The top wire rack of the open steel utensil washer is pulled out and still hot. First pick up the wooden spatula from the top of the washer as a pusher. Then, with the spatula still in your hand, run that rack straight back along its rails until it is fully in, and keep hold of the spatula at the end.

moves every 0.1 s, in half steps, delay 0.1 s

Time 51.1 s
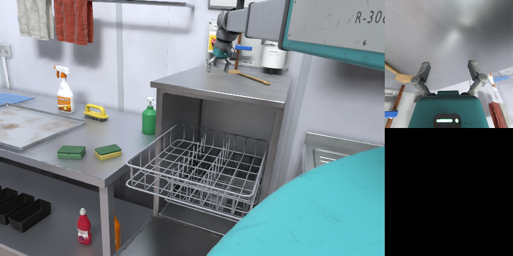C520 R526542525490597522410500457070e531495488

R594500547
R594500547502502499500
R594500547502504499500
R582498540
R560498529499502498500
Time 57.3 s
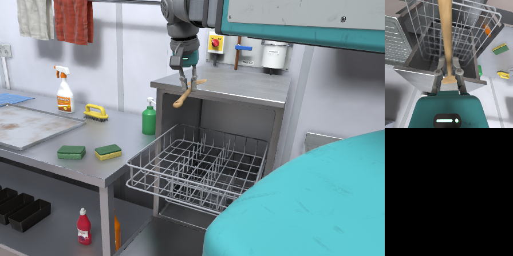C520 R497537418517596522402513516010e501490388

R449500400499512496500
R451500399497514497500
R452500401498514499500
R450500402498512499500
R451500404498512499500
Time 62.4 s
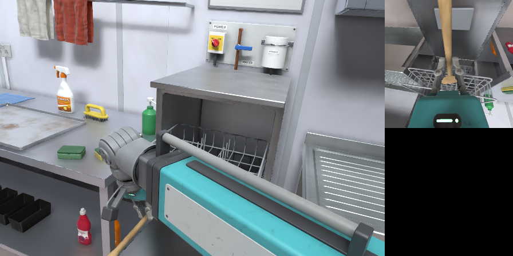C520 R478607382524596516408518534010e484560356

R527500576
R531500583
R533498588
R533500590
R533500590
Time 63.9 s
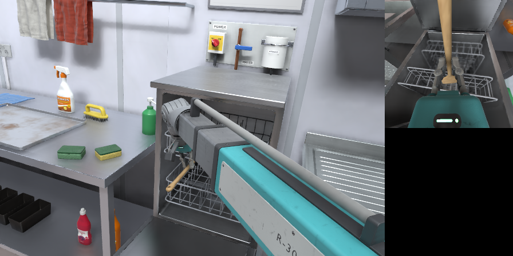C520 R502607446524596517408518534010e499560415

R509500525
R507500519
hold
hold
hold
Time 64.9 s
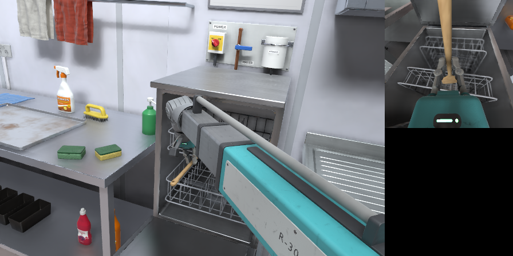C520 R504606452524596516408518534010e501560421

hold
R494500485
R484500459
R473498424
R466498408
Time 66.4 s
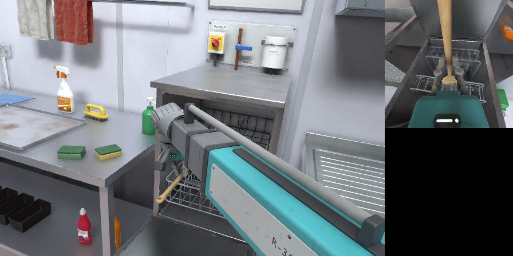C520 R496606431525595517408518534010e495560401

hold
hold
hold
hold
hold
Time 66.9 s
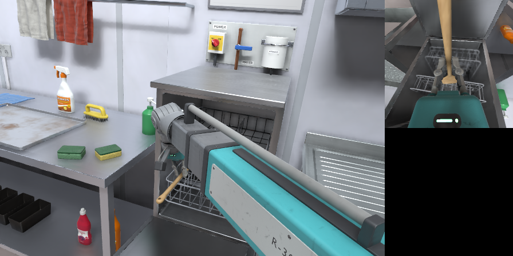C520 R496606431525595517408518534010e495560401

done
